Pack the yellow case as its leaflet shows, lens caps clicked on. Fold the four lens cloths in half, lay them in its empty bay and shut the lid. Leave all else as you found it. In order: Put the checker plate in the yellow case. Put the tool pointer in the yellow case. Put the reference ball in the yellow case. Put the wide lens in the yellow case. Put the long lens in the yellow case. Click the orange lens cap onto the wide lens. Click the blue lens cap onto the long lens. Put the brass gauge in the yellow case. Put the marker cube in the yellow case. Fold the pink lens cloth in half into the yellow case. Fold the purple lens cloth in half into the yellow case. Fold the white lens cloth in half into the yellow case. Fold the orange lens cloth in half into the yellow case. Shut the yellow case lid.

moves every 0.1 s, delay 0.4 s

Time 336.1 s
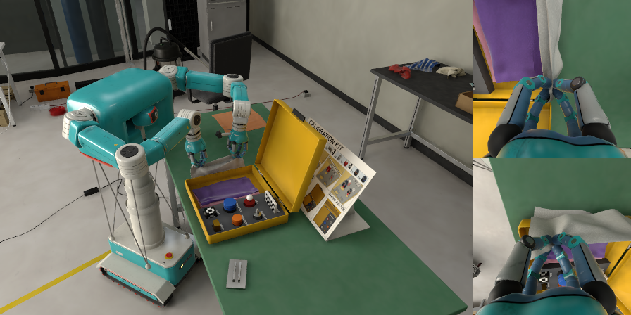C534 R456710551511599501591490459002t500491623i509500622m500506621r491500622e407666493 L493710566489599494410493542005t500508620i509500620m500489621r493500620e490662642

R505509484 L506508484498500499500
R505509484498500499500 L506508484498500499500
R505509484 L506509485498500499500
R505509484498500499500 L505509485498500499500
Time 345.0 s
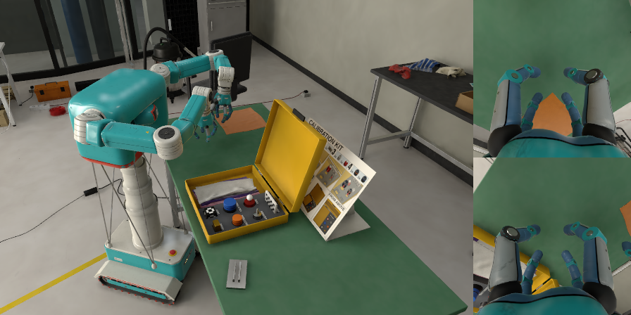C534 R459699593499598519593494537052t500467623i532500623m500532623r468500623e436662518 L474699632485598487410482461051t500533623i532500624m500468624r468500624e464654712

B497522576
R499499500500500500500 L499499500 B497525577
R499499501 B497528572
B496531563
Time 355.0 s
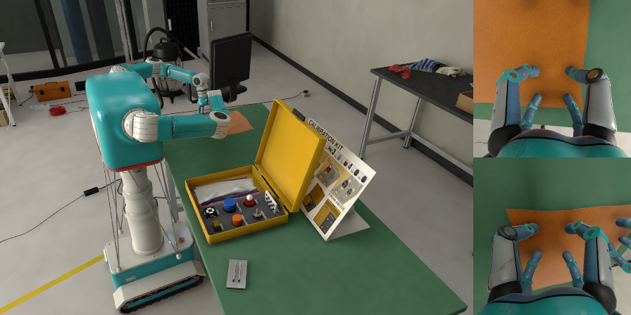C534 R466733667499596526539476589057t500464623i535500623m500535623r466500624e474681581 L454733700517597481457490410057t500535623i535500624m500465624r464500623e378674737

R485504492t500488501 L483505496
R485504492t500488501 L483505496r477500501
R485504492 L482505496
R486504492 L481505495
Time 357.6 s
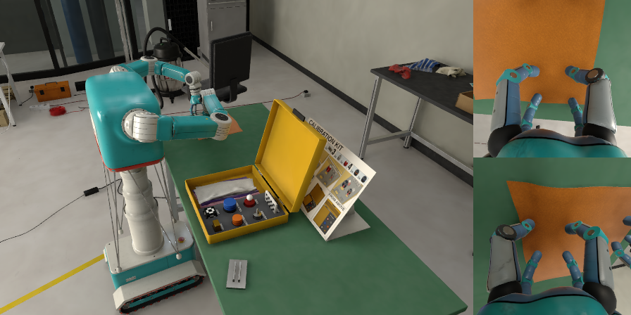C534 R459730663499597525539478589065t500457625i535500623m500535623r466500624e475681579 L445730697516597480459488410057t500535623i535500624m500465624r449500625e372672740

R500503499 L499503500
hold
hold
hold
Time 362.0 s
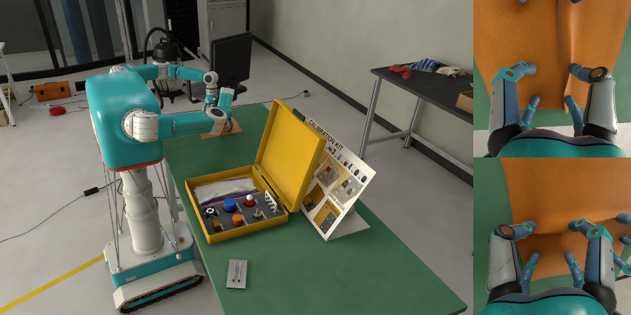C534 R474732670485597520541487590067t500460623i541500623m500540623r460500623e470679587 L461733701502597475461478411068t500541623i540500623m500459623r459500623e389675732

R494501498 L494502496m500499501
R492501497r501500500 L492502496
R492501496 L490502496m500501501
R491501496 L490502497m500502501
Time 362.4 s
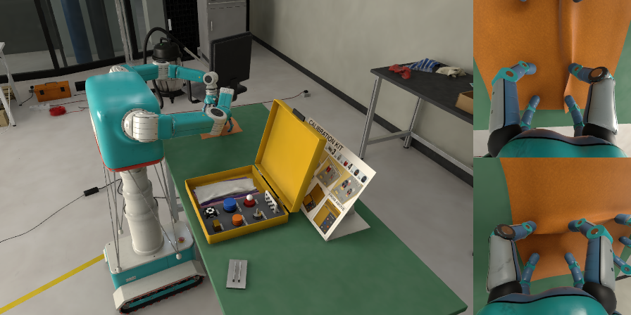C534 R473732670485597520541487590067t500460623i541500623m500540623r459500623e470679587 L461733701503597475461478411068t500541623i540500623m500460622r459500623e389675732

R492501496r503500501 L491502496
R492501496 L491502496m500503501
R491501497r503500501 L490502496m500504501
R491502497r504500501 L490502497m500505501
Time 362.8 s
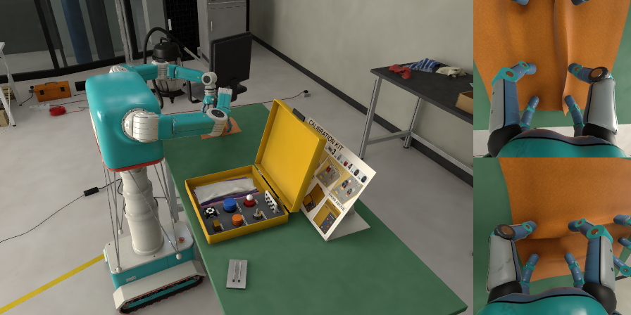C534 R472732669486597521541487590067t500460623i541500623m500540623r457500623e470680586 L459733700503597476460479411070t500541623i540500623m500457623r459500623e387675733

R491502496 L490502497m500505501
R491502496 L491502496
R491502496r505500500 L491502496m500505500
R491501496 L490502496
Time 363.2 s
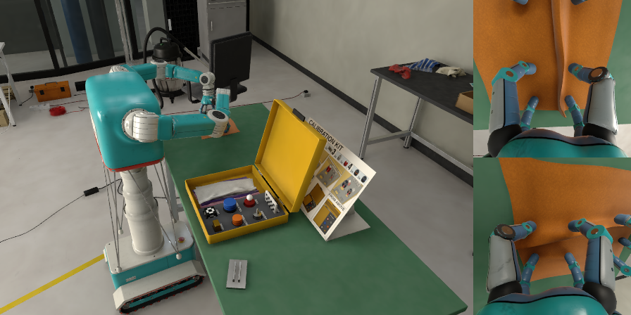C534 R469732668486597521541487590067t500460623i541500623m500540623r457500623e471681585 L456733699503597476460479411071t500541623i540500623m500457623r459500623e385674734

R491501496r505500500 L490502496m500506500
R491501496r505500500 L491502496m500505500
R492501496 L492501496
L493501497
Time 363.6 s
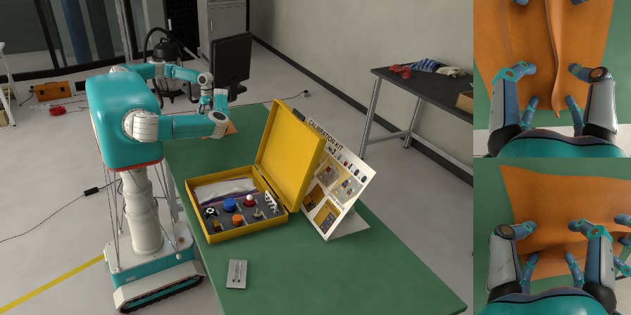C534 R466732667486597521541487590067t500460623i541500623m500540623r458500623e472682584 L454732698503597476460479411070t500541623i540500623m500458624r459500623e383674735

Rr502500500
R498501499
Rr501500500 Lm500502500
Ri499500500m500499500r502500500 L498501499499500500500t500499500i499500500m500503500r501500500
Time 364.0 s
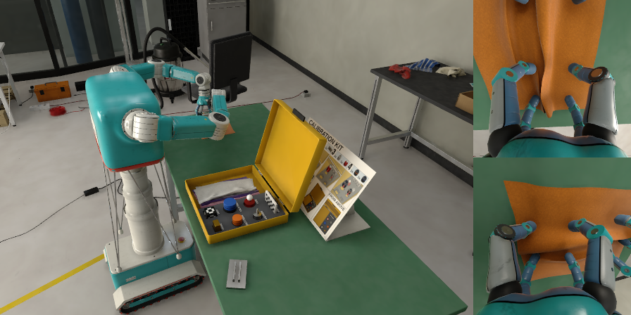C534 R463732666486597521541487590067t500460623i541500623m500540623r461500623e472683582 L451733697503597476460479411068t500541623i540500623m500460623r459500623e381674736

R498500499500500499500t500504500i493500499m500494499r507500499 L498501499500500499500t500495499i494500499m500507499r506500499
R499500498501500498500t500503500i496500500m500497500r503500500 L499500500501500497500t500496500i496500500m500503500r503500500
R500499498501501497500t500503500i495500499m500495499r505500499 L499500501501500496500t500496499i494500499m500506499r506500499
R502499498501501497500t500509499i488500498m500488498r512500498 L500499502501500496500t500491498i487500497m500513497r512500498
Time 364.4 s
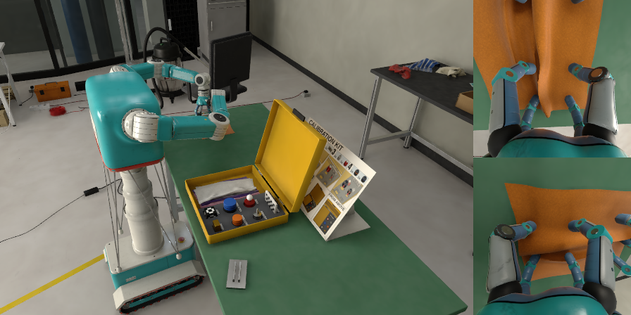C534 R463732666486597521541487590067t500460623i541500623m500540623r461500623e472683582 L450733697503597475461478411066t500541623i540500623m500461623r459500623e381674736

R502499499501500498500t500501500i498500500m500498500r501500500 Lt500499500i498500500m500502500r502500500
R501499499t500506499i491500499m500492499r508500499 L500499501t500494500i492500499m500508499r507500499
R501499498t500501501i502500501m500501501r497500501 L500499502t500500501i502500501m500497501r499500501
Rt500503500i496500500m500496500r504500500 L500499502t500497500i496500500m500504500r505500500
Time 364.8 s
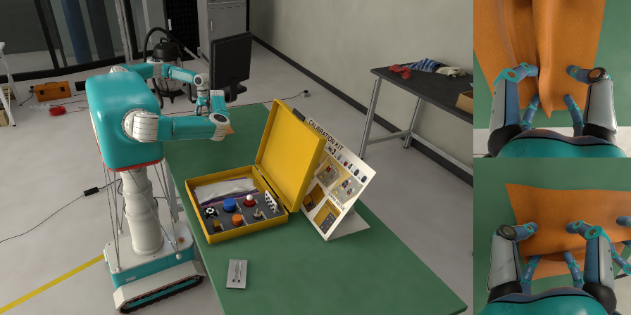C534 R463733665488597521541485590061t500463623i536500623m500537623r465500623e473683581 L450733697506597477460481410058t500537623i536500623m500465623r463500623e379674737

R501499499t500501501i501500501m500500501r499500501 L500499502t500499501i501500501m500498501r500500501
R501499499t500503499i495500499m500496499r504500499 Lt500497499i495500499m500505499r504500499
R501499499t500509497i487500496m500488496r512500496 L500499501t500498501i499500501m500500501r501500501
R501499498t500504501i497500501m500497501r503500501 L500499502t500497499i497500499m500504499r504500499
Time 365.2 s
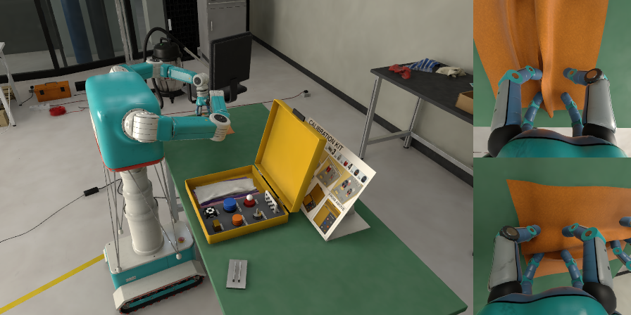C534 R464733665490597522541484590047t500469622i529500622m500529622r472500622e473683581 L451733698508597477459482410045t500531622i529500622m500472622r470500622e379674737

R502499498 L500499502t500492498i490500497m500511497r511500497
Rt500499501i500500501m500500501r500500501 L500499502t500496501i496500501m500504501r504500501
R501499499t500509496i486500494m500487495r513500495 L500499502t500498501
R502499499t500516493i477500489m500477490r523500490 L500499502t500498501i499500502m500500502r501500502
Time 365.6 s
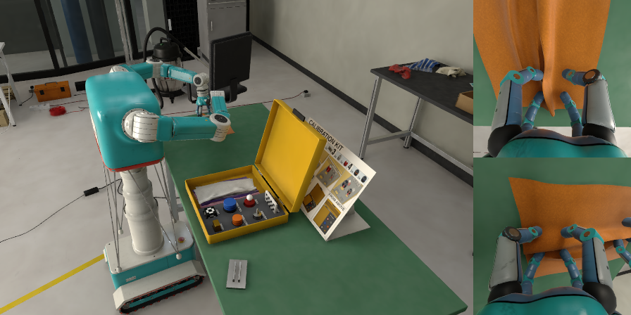C534 R465733665490597522541484590039t500472622i524500622m500525621r475500621e474683580 L451733699508597477459482410042t500529623i527500622m500474622r473500622e379674737

R502499498t500515493i478500489m500479489r521500489 L500499502t500497499i497500499m500503499r503500499
R501499498t500510496i486500493m500486493r514500493 L500499502t500492498i490500496m500511496r511500496
R501500499t500506499i492500497m500492497 L500500501t500497500i499500500m500501500r501500500
R502500499t500506498r509500496 L500500501t500497499i494500498m500505498r506500498
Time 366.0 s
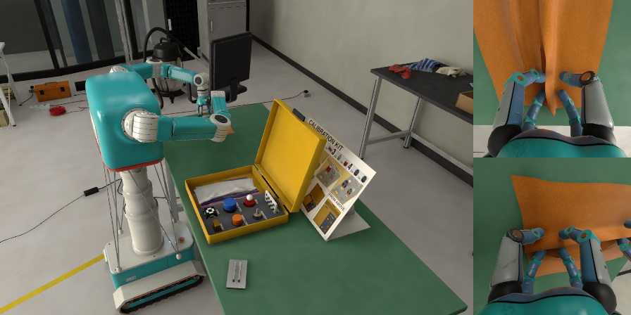C534 R466733664490597522541484590032t500476622i520500622m500521622r479500621e474683580 L451734700508597477459482410032t500524623i522500623m500479623r478500623e379674737

R502499498t500507498i491500496m500491496r510500496 L500499502t500500501i501500502m500499502r499500502
Rt500507497i490500495m500490495r512500495 L500499502i500500501m500501500r501500500
R501499499t500508496i489500494m500489494r512500494 L500499502t500494498i493500497m500508497r507500497
R501500499t500509495i488500493m500488493r513500492 L500500502t500496501i497500501m500503501r503500501
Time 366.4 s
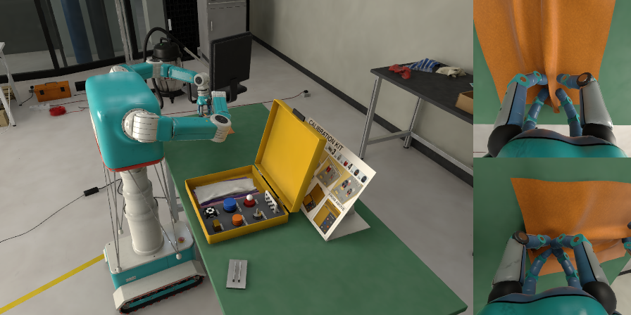C534 R466734664490597522541484590005t500488618i506500616m500507616r493500616e474683579 L452734701508597477459482410020t500518622i517500621m500484621r484500621e379675737

R502500498 L500500502t500497501
L500499501t500498501i499500502m500500502r500500502
R502499499t500509495i487500492m500488492r514500492 L500499501t500496501i496500501m500503501r503500501
R502500499 L500500502t500495500i495500500m500504500r504500500
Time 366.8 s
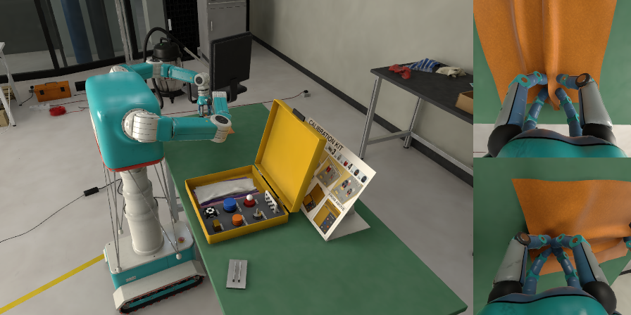C534 R467734663490597522541484590004t500489619i505500617m500506618r493500618e474683579 L452734702508597477459482410018t500517622i516500622m500486621r485500621e379675737

R502500498 L500500503t500495500i494500500m500505500r505500500
R502500498t500510495m500487492 Lt500494499i493500499m500506499r506500499
Lt500494499i493500499m500506499r507500499
L500501502t500493499i491500499m500502499r508500499
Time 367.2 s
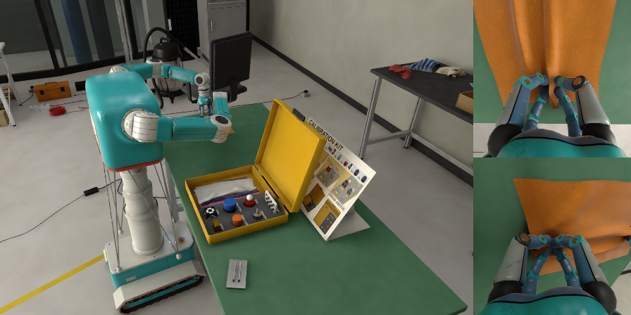C534 R468734663490597522541484590004t500489619i505500618m500506618r493500618e475684578 L452734702508597477459482410011t500512623i513500624m500488623r487500623e379675737

Ri486500491r515500491 Lt500495497i492500496m500507496r507500496
Rt500510494m500486491 Lt500487493i481500489m500518490r518500490
Lt500481488i473500481m500527483r526500482
Lt500479487i470500479m500529481r528500481
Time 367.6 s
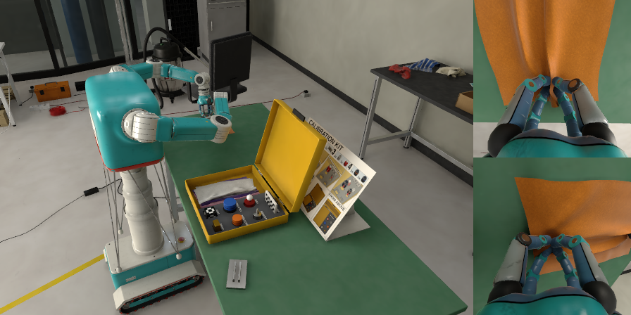C534 R469734662490597522541483590003t500489620i505500618m500506619r493500619e475684578 L452734703508597477459482411007t500509624i511500625m500489625r489500625e379675737

Rt500511494
hold
Li472500480
Ri485500491r516500490
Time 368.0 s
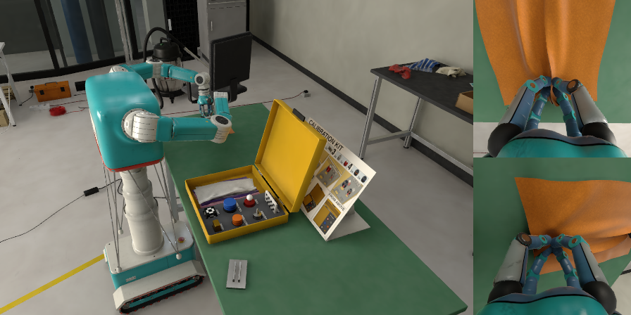C534 R469734662490597522541484590003t500489620i505500618m500506619r493500619e475684578 L452734703508597476459482411004t500508624i509500625m500490624r491500624e379675737

R500499500500500499500 L500500501
R500497500 L500498501
R500495501500500499500 L500496500
R499492502500500499500m500485490 L500493499501499500500
R498490501 L499490499
R497488501499500499500 L499489499501500500500
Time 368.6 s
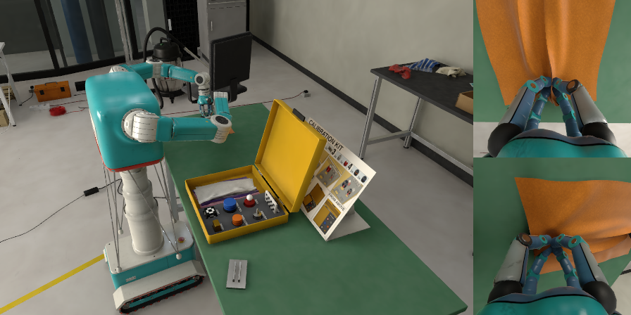C534 R469734662490597523541483590003t500489620i505500619m500506619r493500619e475683578 L453734703508597476459482411004t500507624i508500625m500490624r492500624e379674737

R498487500 L499488498
R498487500 L499487498501500500500
R498487499 L499486499
R498487499 L499487499501500500500
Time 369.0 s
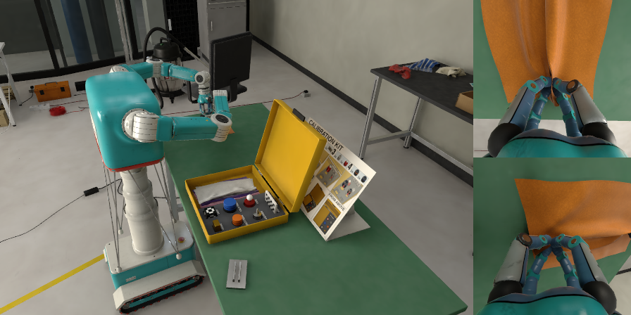C534 R469731663491597522541483590004t500489621i505500619m500506619r493500620e475682578 L453731703508597477460482410003t500507624i508500625m500491624r492500624e379673737

R499489500499500500500 L498489499
R499492500 L498492499
L499495499
hold
